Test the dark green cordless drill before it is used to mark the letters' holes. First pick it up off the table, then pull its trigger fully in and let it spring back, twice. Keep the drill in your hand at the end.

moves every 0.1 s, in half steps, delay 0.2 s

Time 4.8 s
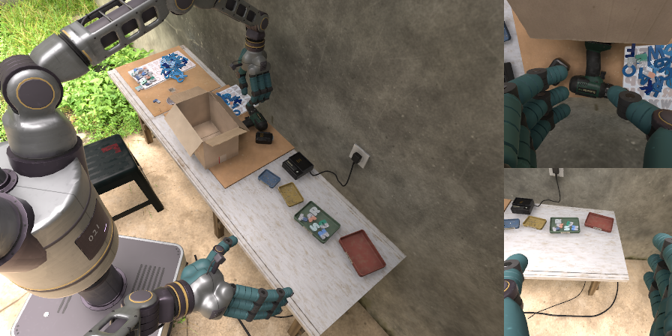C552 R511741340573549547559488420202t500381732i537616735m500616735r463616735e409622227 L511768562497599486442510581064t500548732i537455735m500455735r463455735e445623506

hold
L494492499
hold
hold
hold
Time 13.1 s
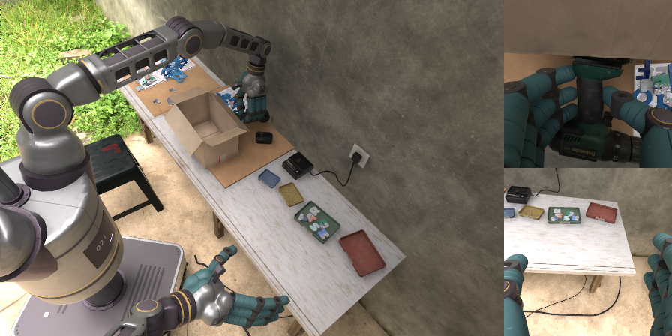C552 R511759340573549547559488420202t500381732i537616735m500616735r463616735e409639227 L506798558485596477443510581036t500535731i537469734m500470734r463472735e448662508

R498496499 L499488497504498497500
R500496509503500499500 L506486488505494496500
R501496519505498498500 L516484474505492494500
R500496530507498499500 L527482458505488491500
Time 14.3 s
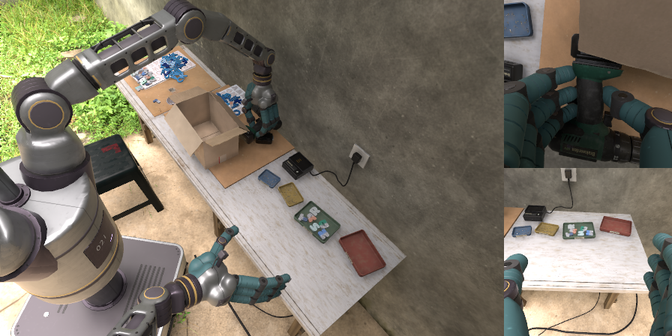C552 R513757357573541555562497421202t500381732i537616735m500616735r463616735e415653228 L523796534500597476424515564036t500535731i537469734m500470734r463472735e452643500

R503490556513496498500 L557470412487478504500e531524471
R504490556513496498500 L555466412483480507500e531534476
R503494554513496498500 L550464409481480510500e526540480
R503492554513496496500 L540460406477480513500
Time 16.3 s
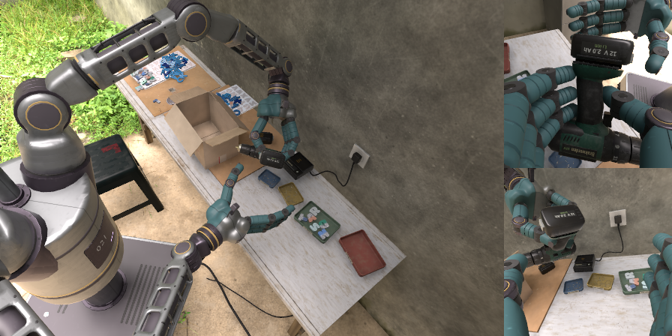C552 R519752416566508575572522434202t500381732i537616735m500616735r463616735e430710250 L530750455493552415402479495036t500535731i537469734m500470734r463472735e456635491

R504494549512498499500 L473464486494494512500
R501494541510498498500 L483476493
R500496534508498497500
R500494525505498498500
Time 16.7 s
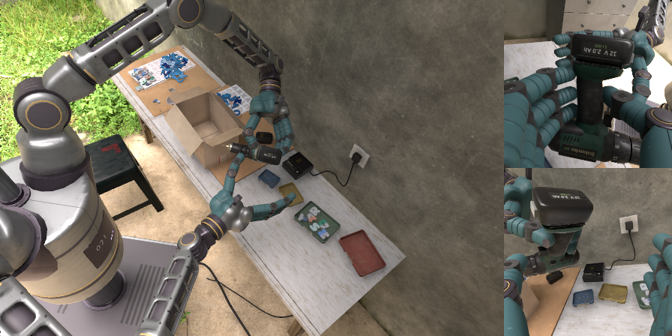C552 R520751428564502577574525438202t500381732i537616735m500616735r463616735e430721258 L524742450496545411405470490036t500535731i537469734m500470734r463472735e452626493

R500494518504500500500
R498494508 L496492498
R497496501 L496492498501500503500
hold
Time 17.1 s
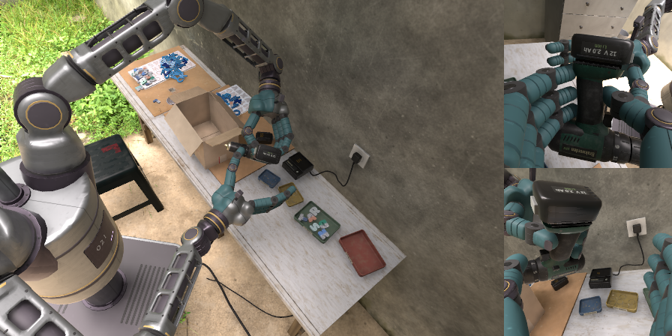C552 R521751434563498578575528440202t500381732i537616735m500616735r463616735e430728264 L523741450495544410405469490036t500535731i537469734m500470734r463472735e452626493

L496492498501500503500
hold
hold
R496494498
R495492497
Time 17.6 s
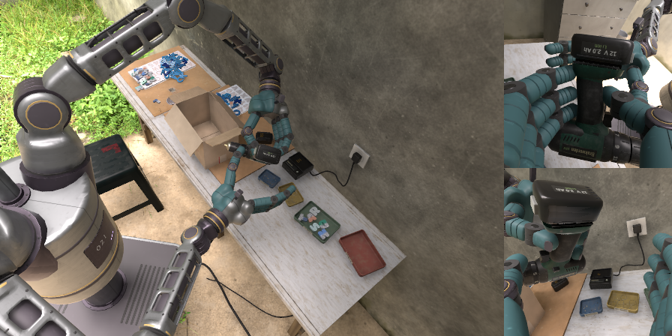C552 R521751434563497577575528440202t500381732i537616735m500616735r463616735e430728264 L523741450494544410406468491036t500535731i537469734m500470734r463472735e452627493

R495492497
hold
R498494499
hold
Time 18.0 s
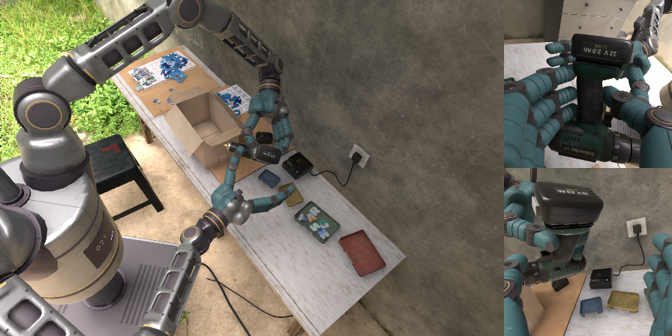C552 R521750434563498577575528440202t500381732i537616735m500616735r463616735e430728264 L523741450494544410406468491036t500535731i537469734m500470734r463472735e452627493

R500494500
R508498502e511494508
R519500503e520484513
R527502500e524480515
R530504498e518490514
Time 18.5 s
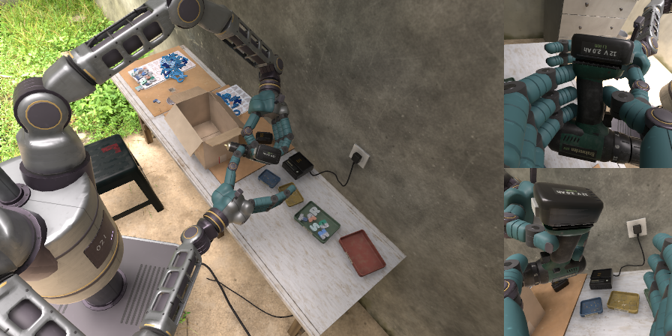C552 R521750435563497577575528440202t500381732i537616735m500616735r463616735e431727264 L523741450494544410406469491036t500535731i537469734m500470734r463472735e452627493

R529504497e510502512
R528504494e507504513
R529504492e516488513
R531504493e527472517
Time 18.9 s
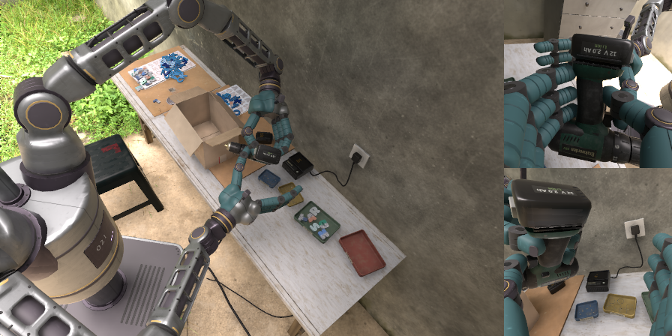C552 R527752435563497578575528440202t500380731i537616735m500616735r463616735e434725267 L523741450495544410406469490036t500535731i537469734m500470734r463472735e452627493

R531504493t500507503e526478516
R528502494t500510504e517490516
R524502492t500513506e511496513 Lt500471489m500518494r500522492
R520498492498506499500t500515507e510494512 Lt500470488m500517495r500522493
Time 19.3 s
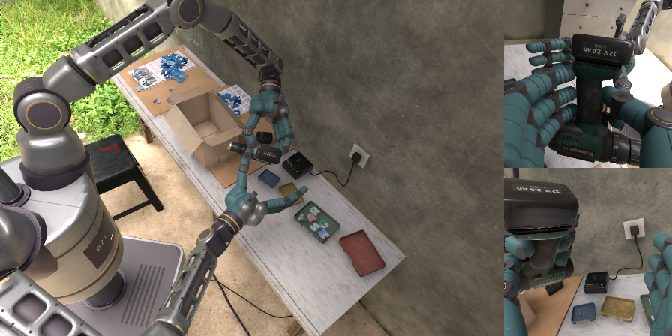C552 R532753435561497579576528442202t500372728i537616735m500616735r463616735e436723268 L524741450495544410405469491036t500534731i537469734m500469734r463471736e452627493

Rt500518508e511494510
Rt500521509
Rt500522509
R511498492t500524509
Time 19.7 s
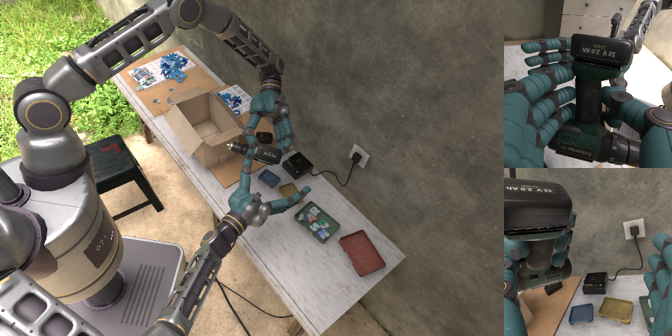C552 R534753435560497580577528443202t500370727i537616735m500616735r463616735e436723269 L524741450495544410405470491036t500532731i537468735m500468735r463469736e452627493

Rt500525509
Rt500526509
Rt500526509
Rt500526509
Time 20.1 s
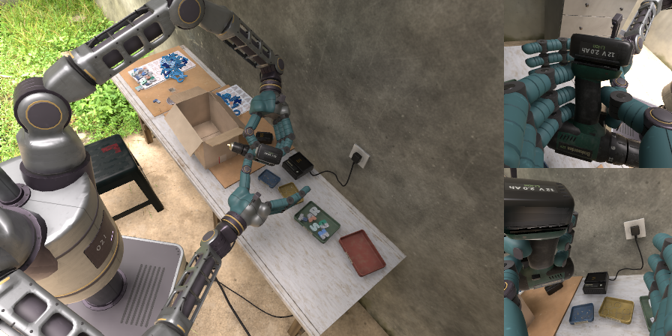C552 R534753435560497580577528443202t500374729i537616735m500616735r463616735e436724269 L524741450495544410405470491036t500531730i537467735m500467735r463468737e452627493

hold
Rt500526509
Rt500526509
Rt500527509
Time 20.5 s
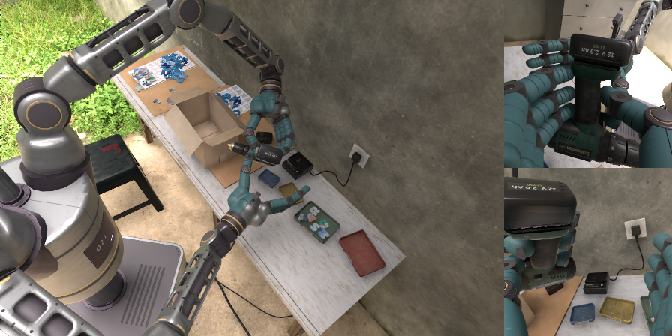C552 R534753435560497580577528443202t500377730i537616735m500616735r463616735e436724269 L524741450495543410405471491036t500531730i537466735m500467735r463467737e452628493

Rt500527509
Rt500528509
hold
Rt500528509
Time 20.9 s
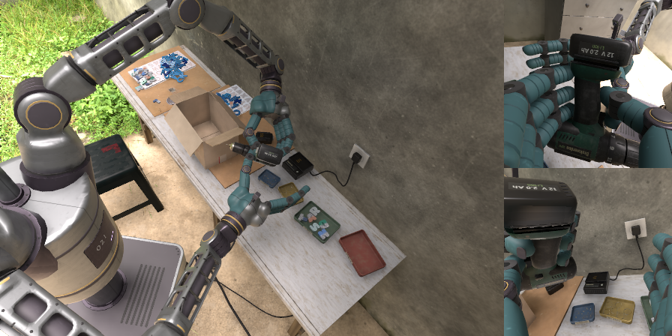C552 R534753436560497580577528443202t500378731i537616735m500616735r463616735e436724269 L524741450495543410405471491036t500531730i537466735m500466735r463467737e452628493

hold
Rt500528509
hold
hold
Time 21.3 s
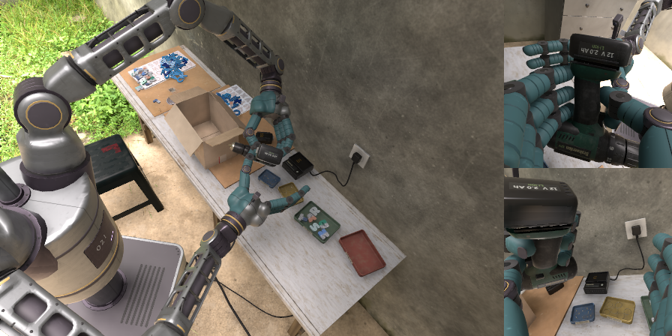C552 R533753436560497580578528443202t500379731i537616735m500616735r463616735e436724269 L525741449495543410405471491036t500530730i537466735m500466735r463467737e452628493

hold
Rt500528508
hold
hold
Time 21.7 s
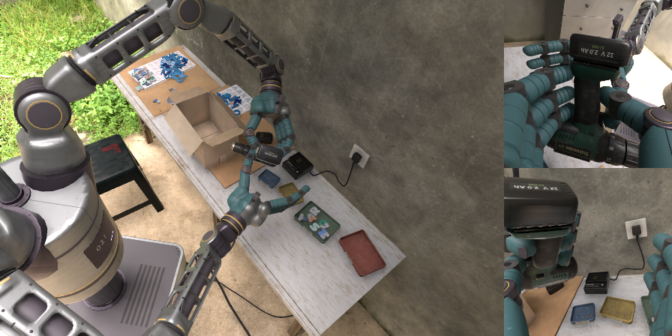C552 R533753436560497580578528444202t500380732i537616735m500616735r463616735e436724269 L525741449495543410405471491036t500530730i537466735m500466735r463467737e452628493

hold
hold
hold
hold
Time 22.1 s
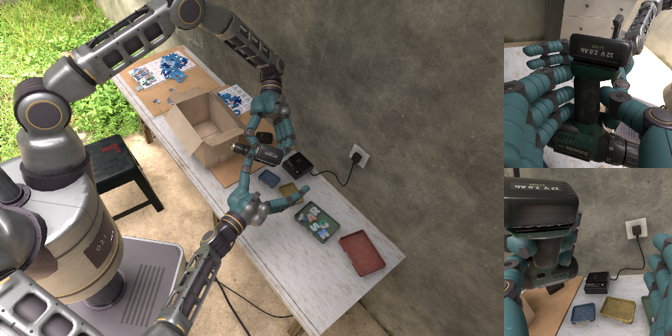C552 R533753436560497580578528444202t500381732i537616735m500616735r463616735e436724269 L525741449495543410405471491036t500530730i537466735m500466735r463466737e452628493

Rt500526508
hold
hold
hold
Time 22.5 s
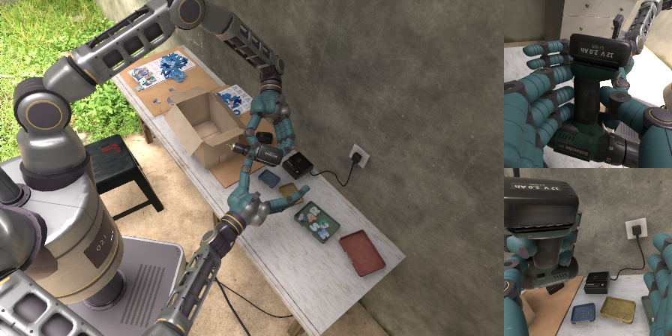C552 R533753436559497580578528444202t500381732i537616735m500616735r463616735e436724269 L525741449495543410405471491036t500530730i537466735m500466735r463466737e452628493

Rt500525508
hold
hold
hold
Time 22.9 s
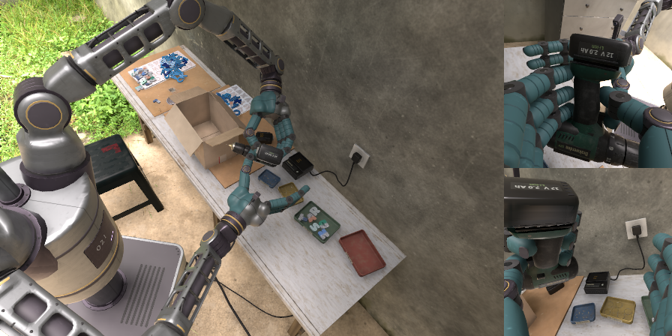C552 R533753436560497580578528444202t500381732i537616735m500616735r463616735e436724269 L525741449495543410405471491036t500530730i537466735m500466735r463466737e452628493

Rt500526508
hold
hold
hold
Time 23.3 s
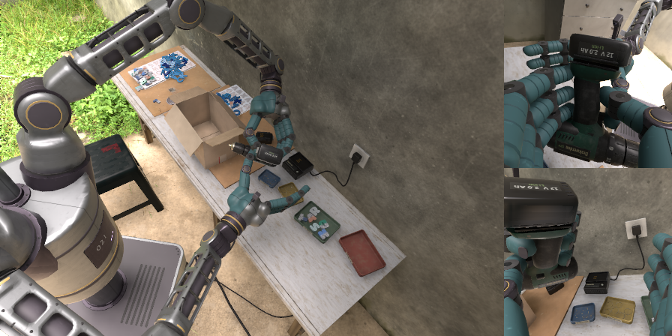C552 R533753436560497580578528444202t500380732i537616735m500616735r463616735e436724269 L525741449495543410405471491036t500530730i537466735m500466735r463466737e452628493

hold
hold
hold
hold
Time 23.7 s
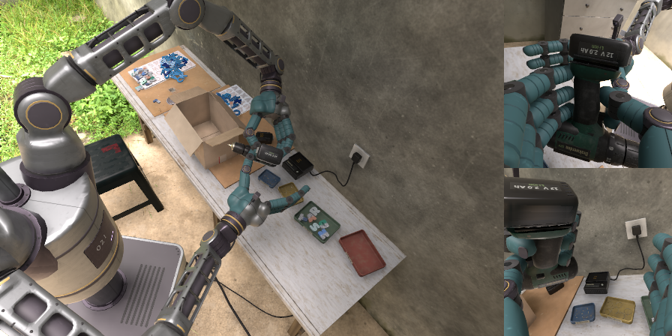C552 R533753436560497580578528444202t500380732i537616735m500616735r463616735e436724269 L525741449495543410405471491036t500530730i537466735m500466735r463466737e452628493

R515498490
R498494490
R477488492
R460482495
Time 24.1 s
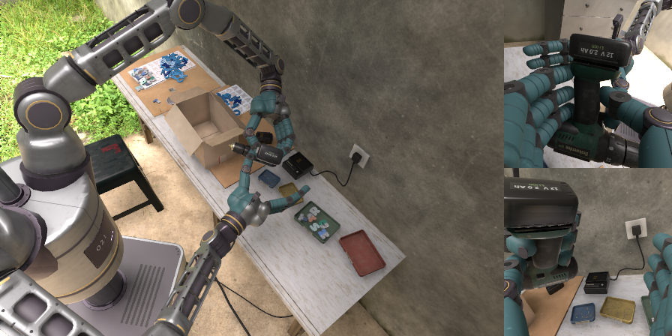C552 R533753436560497580578528443202t500381732i537616735m500616735r463616735e436723268 L524741449495543410405471491036t500530730i537466735m500466735r463466737e452628493

R453478496t500519505
R457480496t500514503
R466482496t500507501
R481486497t500499500
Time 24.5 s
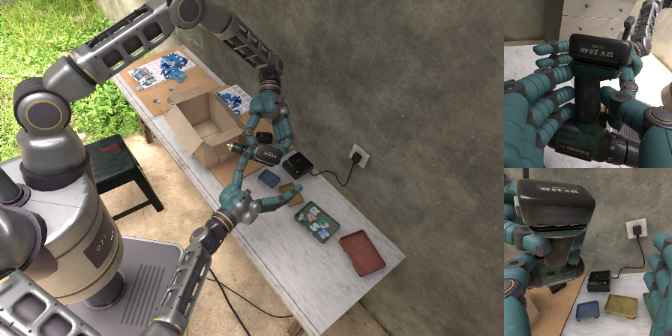C552 R526751436562497578576527441193t500395737i537616735m500616735r463616735e437720266 L523741449495543410405469491036t500531730i537466735m500466735r463468737e452627493

Rt500487497
R496496500t500482495
Rt500484495
Rt500490496
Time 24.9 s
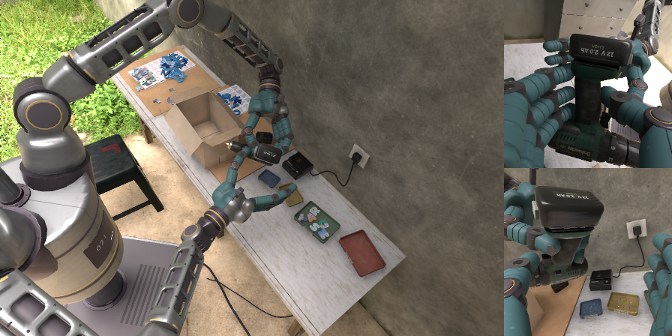C552 R522749435563498577575527440191t500397738i537616735m500616735r463616735e438718265 L523741450494544410406468491036t500531730i537466735m500467735r463468737e452627493

hold
R504498500
R515502506t500498499
R524506506
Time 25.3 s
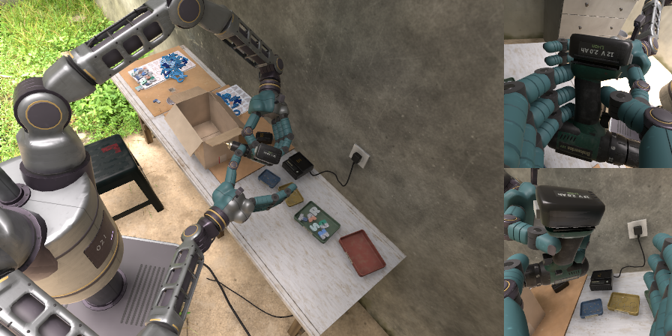C552 R522749435563497578575528440202t500382732i537616735m500616735r463616735e437718265 L523741450494544410406468491036t500531730i537466735m500467735r463468737e452627493

R530506500
R528506494
R526504493
R524506492
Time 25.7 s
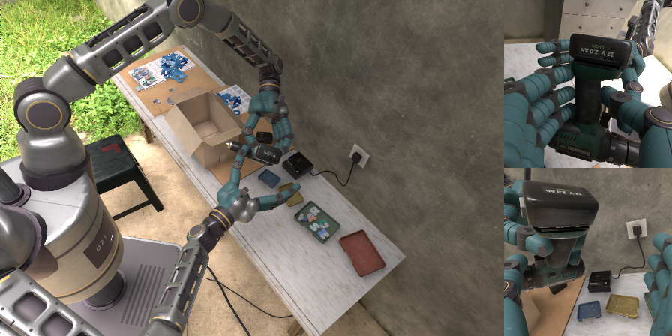C552 R526751436563497578575528440202t500381732i537616735m500616735r463616735e438720267 L523741450494544410406468491036t500531730i537466735m500467735r463468737e452627493

R527506492t500502501
R530504491
R527504492t500507504
R523502491t500510505
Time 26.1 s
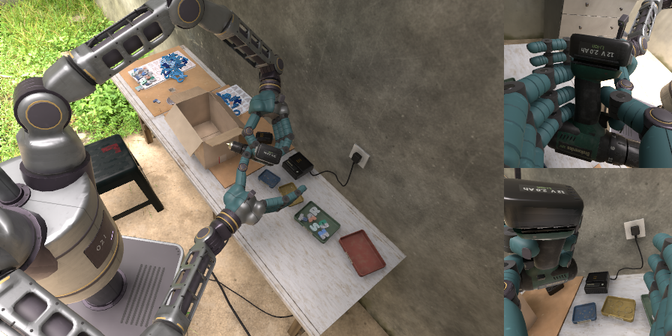C552 R532753436562497579576528441202t500374729i537616735m500616735r463616735e437723269 L523741450494544410405469491036t500531730i537466735m500467735r463468737e452627493

R518502491t500514506
R515500492t500517507
Rt500519508 L489490499
Rt500521508
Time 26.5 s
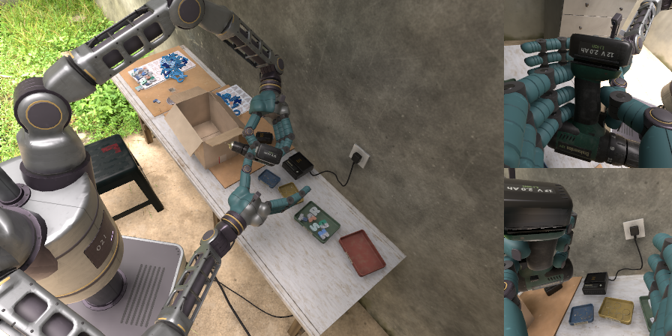C552 R534753435561497579577528442202t500370728i537616735m500616735r463616735e437724269 L524741450494544410405470491036t500531730i537466735m500467735r463468737e452627493

Rt500522509
Rt500524509
Rt500524509
Rt500526509
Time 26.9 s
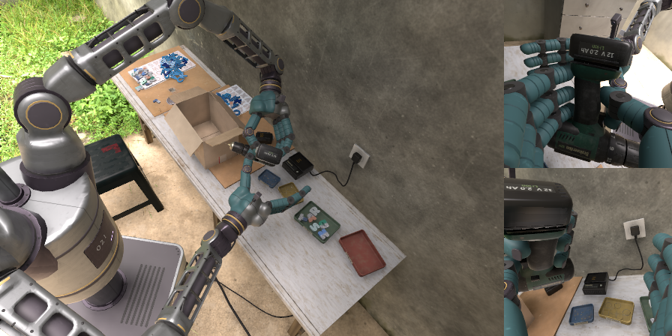C552 R534753436560497580577528443202t500373728i537616735m500616735r463616735e436724269 L524741450495544410405470491036t500531730i537466735m500466735r463467737e452627493

Rt500526509
Rt500527509
Rt500527509
Rt500527509
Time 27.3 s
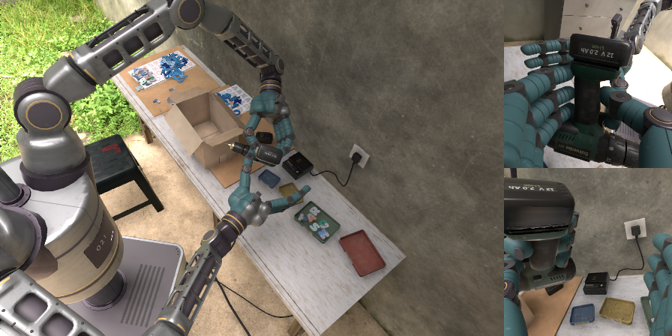C552 R534753436560497580577528443202t500376730i537616735m500616735r463616735e436724269 L524741449495543410405470491036t500530730i537466735m500466735r463467737e452628493

Rt500527509
Rt500527509
Rt500528509
hold
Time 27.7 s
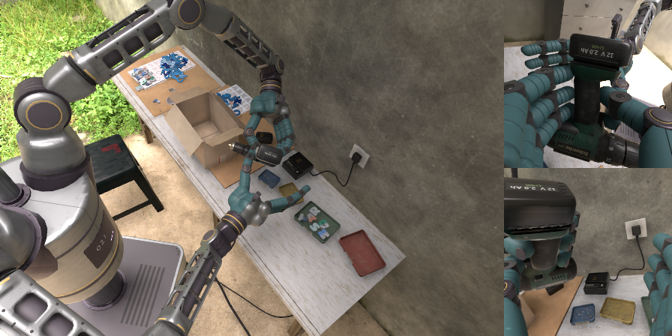C552 R534753436560497580577528443202t500378730i537616735m500616735r463616735e436724269 L524741449495543410405471491036t500530730i537466735m500466735r463466737e452628493

Rt500528509
Rt500529509
hold
hold
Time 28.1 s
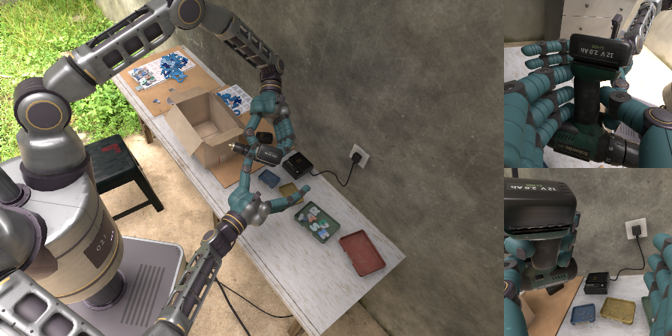C552 R534753436560497580578528444202t500379731i537616735m500616735r463616735e436724269 L524741449495543410405471491036t500530730i537466735m500466735r463466737e452628493

Rt500529510
hold
hold
hold
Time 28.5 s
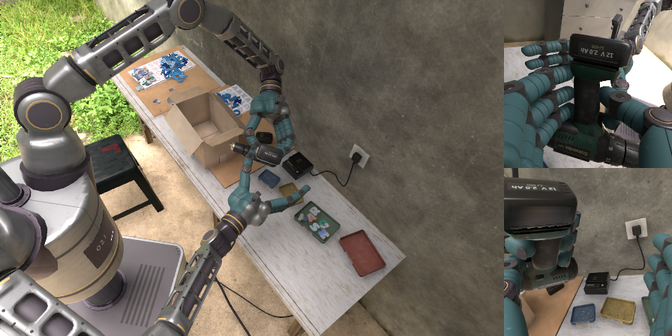C552 R534753436560497580578528444202t500380732i537616735m500616735r463616735e436724269 L524741449495543410405471491036t500530730i537465735m500465735r463466738e452628493

hold
Rt500528508
hold
hold
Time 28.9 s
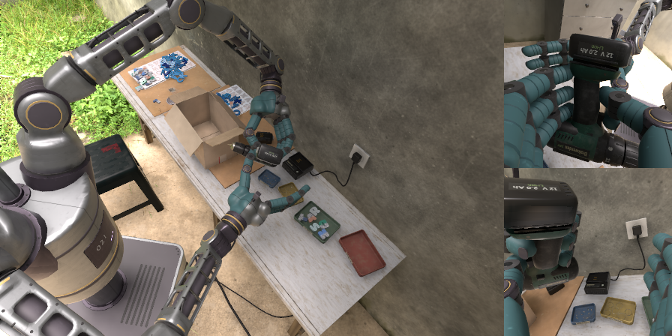C552 R534753436559497580578528444202t500381732i537616735m500616735r463616735e436725269 L525741449495543410405471491036t500529730i537465735m500465735r463466738e452628493

hold
hold
hold
Rt500527507
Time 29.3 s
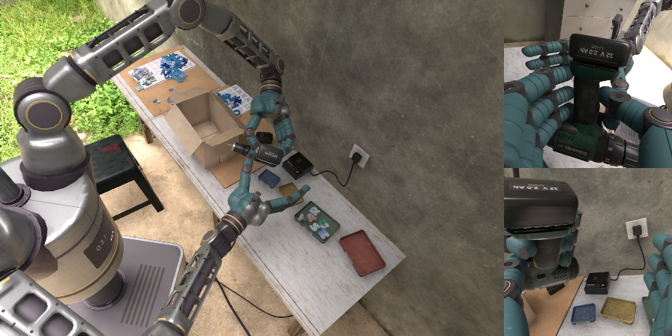C552 R534753436559497580578528444202t500381733i537616735m500616735r463616735e436725269 L525741449495543410405471491036t500529730i537465735m500465736r463465738e452628493

hold
Rt500526507
hold
hold
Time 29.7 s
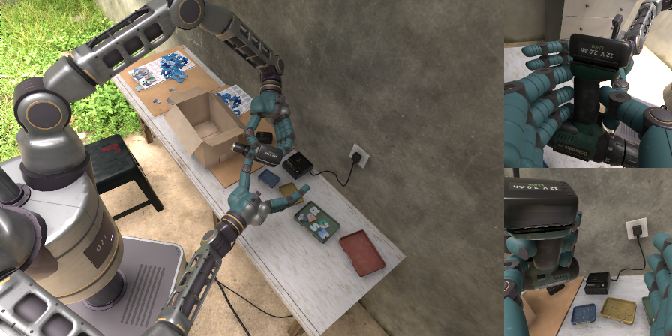C552 R534753436559497580578528444202t500381732i537616735m500616735r463616735e436725269 L525741449495543410405471491036t500529730i537465735m500465736r463465738e452628493

hold
hold
Rt500526508
hold
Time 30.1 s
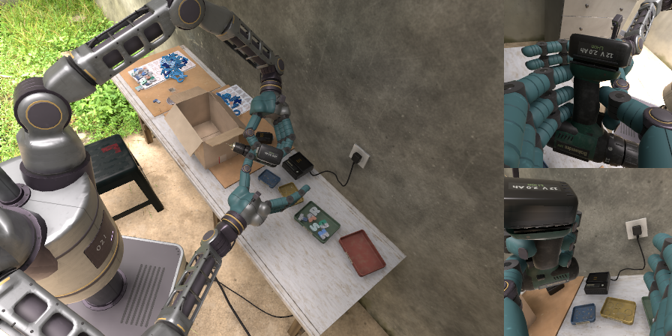C552 R534753436559497580578528444202t500381732i537616735m500616735r463616735e436724269 L525741449495543410405471491036t500529730i537465735m500465736r463465738e452628493

hold
hold
hold
hold
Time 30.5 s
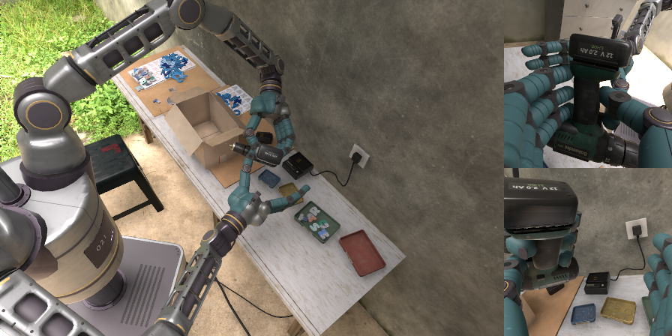C552 R534753436559497580578528444202t500381732i537616735m500616735r463616735e436724269 L525741449495543410405471491036t500529730i537465735m500465736r463465738e452628493

hold
hold
R520500488
R516498490t500525508
